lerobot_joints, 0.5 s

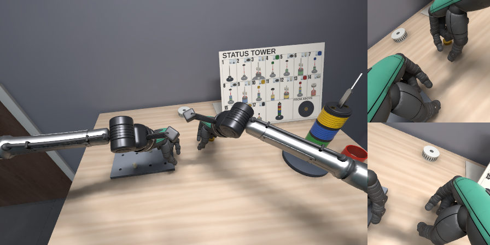R joints 75 19 -78 90 44 -59 62, 554 101 823, -8 28 -96, 96 29 0, 12, tips 15 27 124, 15 66 125, 6 43 75, -10 40 66, -21 39 60. L joints 78 71 -87 127 43 -51 78, 479 161 824, 0 -29 -96, -100 -2 0, 13, tips 15 -27 125, 15 -66 125, 7 -44 74, -10 -40 66, -22 -39 59. Torso joints 201. Base. Head 16 31. Camera 164 25 1256, 72 24 -65, 27 -96 -5
{"right_j1.pos": 75.0, "right_j2.pos": 19.1, "right_j3.pos": -77.6, "right_j4.pos": 89.6, "right_j5.pos": 44.2, "right_j6.pos": -58.7, "right_j7.pos": 62.0, "right_grip.pos": 13, "right_thumb_x.pos": 15.2, "right_thumb_y.pos": 27.5, "right_thumb_z.pos": 124.1, "right_index_x.pos": 14.8, "right_index_y.pos": 66.3, "right_index_z.pos": 125.4, "right_middle_x.pos": 6.5, "right_middle_y.pos": 43.5, "right_middle_z.pos": 74.6, "right_ring_x.pos": -9.6, "right_ring_y.pos": 40.0, "right_ring_z.pos": 66.4, "right_little_x.pos": -21.2, "right_little_y.pos": 38.9, "right_little_z.pos": 59.9, "left_j1.pos": 78.5, "left_j2.pos": 70.7, "left_j3.pos": -87.3, "left_j4.pos": 127.1, "left_j5.pos": 42.9, "left_j6.pos": -50.6, "left_j7.pos": 77.8, "left_grip.pos": 14, "left_thumb_x.pos": 15.1, "left_thumb_y.pos": -26.8, "left_thumb_z.pos": 124.7, "left_index_x.pos": 14.9, "left_index_y.pos": -66.2, "left_index_z.pos": 125.3, "left_middle_x.pos": 6.6, "left_middle_y.pos": -43.6, "left_middle_z.pos": 74.2, "left_ring_x.pos": -9.9, "left_ring_y.pos": -39.9, "left_ring_z.pos": 65.9, "left_little_x.pos": -21.7, "left_little_y.pos": -39.1, "left_little_z.pos": 59.4, "t1.pos": 200.9, "forward.pos": 0.0, "left.pos": 0.0, "turn_left.pos": 0.0, "pan.pos": 16.0, "tilt.pos": 31.1}

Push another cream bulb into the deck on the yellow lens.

{"right_j1.pos": 75.0, "right_j2.pos": 19.1, "right_j3.pos": -77.6, "right_j4.pos": 89.6, "right_j5.pos": 44.2, "right_j6.pos": -58.7, "right_j7.pos": 62.0, "right_grip.pos": 13, "right_thumb_x.pos": 15.1, "right_thumb_y.pos": 27.6, "right_thumb_z.pos": 124.0, "right_index_x.pos": 14.6, "right_index_y.pos": 66.5, "right_index_z.pos": 125.4, "right_middle_x.pos": 6.4, "right_middle_y.pos": 43.4, "right_middle_z.pos": 74.6, "right_ring_x.pos": -9.6, "right_ring_y.pos": 40.1, "right_ring_z.pos": 66.5, "right_little_x.pos": -20.9, "right_little_y.pos": 39.7, "right_little_z.pos": 59.3, "left_j1.pos": 78.5, "left_j2.pos": 70.7, "left_j3.pos": -87.3, "left_j4.pos": 127.1, "left_j5.pos": 42.9, "left_j6.pos": -50.6, "left_j7.pos": 77.7, "left_grip.pos": 13, "left_thumb_x.pos": 15.2, "left_thumb_y.pos": -26.9, "left_thumb_z.pos": 124.7, "left_index_x.pos": 15.5, "left_index_y.pos": -66.0, "left_index_z.pos": 125.4, "left_middle_x.pos": 6.5, "left_middle_y.pos": -43.8, "left_middle_z.pos": 73.9, "left_ring_x.pos": -10.0, "left_ring_y.pos": -40.1, "left_ring_z.pos": 65.7, "left_little_x.pos": -21.4, "left_little_y.pos": -39.3, "left_little_z.pos": 59.2, "t1.pos": 200.9, "forward.pos": -0.3, "left.pos": 19.0, "turn_left.pos": 3.4, "pan.pos": 16.0, "tilt.pos": 31.1}
